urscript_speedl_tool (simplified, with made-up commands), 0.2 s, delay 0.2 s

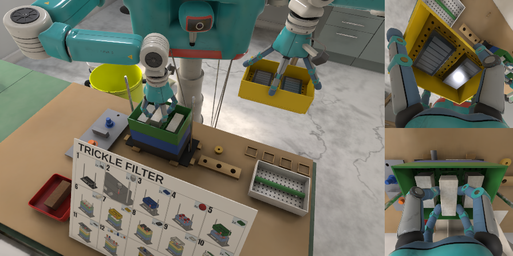R -76 521 500, 0 100 0, 40 0 -92, 41, tips 0 -27 122, 27 0 123, 0 27 122, -27 0 122. L 238 347 473, 0 100 -1, -47 -1 -88, 114, tips 0 63 124, 93 0 112, 0 -64 124, -90 0 114. Base. Camera 702, 4 76 65, 100 -5 0

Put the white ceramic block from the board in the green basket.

right: speedl(in_tool([-0.001, 0.001, 0.036, 0.00, 0.00, 0.00]), a=5)
right: rq_move(201)
right: set_thumb([0.000, 0.000, 0.000])
right: set_index([0.000, 0.000, 0.000])
right: set_middle([0.000, 0.000, 0.000])
right: set_ring([0.000, 0.000, 0.000])
left: speedl(in_tool([0.000, 0.000, 0.000, 0.00, 0.00, 0.00]), a=5)
left: rq_move(53)
left: set_thumb([0.000, 0.000, 0.000])
left: set_index([0.000, 0.000, 0.000])
left: set_middle([0.000, 0.000, 0.000])
left: set_ring([0.000, 0.000, 0.000])
set_base([0.000, 0.000, 0.00])
